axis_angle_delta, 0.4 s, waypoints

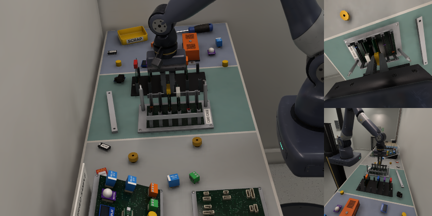R 490 -93 110, 0 0 -100, 100 8 0, 11. Base. Camera 379 1044 865, 10 -80 -59, -100 -7 -7

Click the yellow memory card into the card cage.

position: -0.1 0.1 -2.8; rotation: 0.08 0.97 -0.21 0.3; gripper: 0.0
base: 0.0 0.0 0.0
